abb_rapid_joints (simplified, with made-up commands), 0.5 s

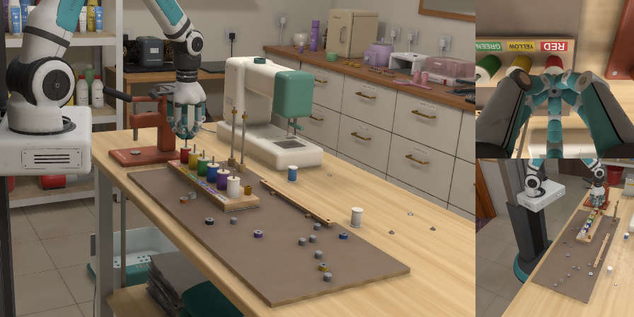R joints -36 17 120 0 42 -17, 421 265 923, 1 1 -100, 60 80 1, 15, tips 0 -15 147, 13 -4 147, 9 13 147, -10 13 147, -15 -5 146. Torso joints 653. Camera 179 -1447 1410, 21 93 -31, 98 -21 5
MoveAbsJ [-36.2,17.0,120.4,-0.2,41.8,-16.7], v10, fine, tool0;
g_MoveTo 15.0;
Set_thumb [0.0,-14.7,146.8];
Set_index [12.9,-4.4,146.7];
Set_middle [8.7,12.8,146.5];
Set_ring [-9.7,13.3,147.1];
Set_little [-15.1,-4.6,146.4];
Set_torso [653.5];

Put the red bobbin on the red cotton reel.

MoveAbsJ [-36.1,18.5,120.6,-0.2,40.0,-16.8], v30, fine, tool0;
g_MoveTo 0.3;
Set_thumb [0.0,-3.3,140.8];
Set_index [-1.8,1.4,137.7];
Set_middle [-0.3,-0.6,137.3];
Set_ring [-0.6,-1.8,137.1];
Set_little [-0.3,-0.3,137.5];
